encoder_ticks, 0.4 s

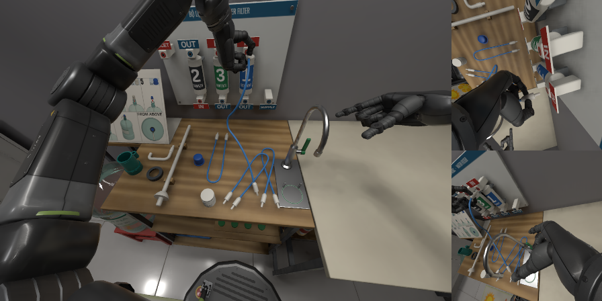R joints -39 121 53 101 -33 42 -146, 525 -158 245, -29 81 -52, 95 16 -28, 72, tips 15 -12 123, 15 106 124, 6 44 74, -10 40 66, -21 39 60. L joints 112 31 -67 75 90 -91 170, 661 112 320, 58 -70 -41, 16 -40 90, 3, tips 19 -33 107, 19 -56 110, 6 -46 62, -10 -43 55, -22 -43 50. Torso joints 182. Base. Head 18 39. Camera 176 25 481, 61 24 -75, 30 -95 -6
1603,3422,2648,3203,1672,2521,392,72,15,-12,123,15,106,124,6,44,74,-10,40,66,-21,39,60,3324,2399,1281,2897,3074,1014,3985,3,19,-33,107,19,-56,110,6,-46,62,-10,-43,55,-22,-43,50,182,0,0,2048,2252,2492

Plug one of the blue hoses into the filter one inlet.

1603,3422,2648,3203,1672,2521,392,72,15,-12,123,16,106,124,6,43,74,-10,40,66,-22,39,60,3319,2397,1283,2874,3062,1032,3937,0,21,-48,98,22,-39,99,6,-45,63,-10,-43,56,-22,-42,50,182,0,0,2048,2251,2492
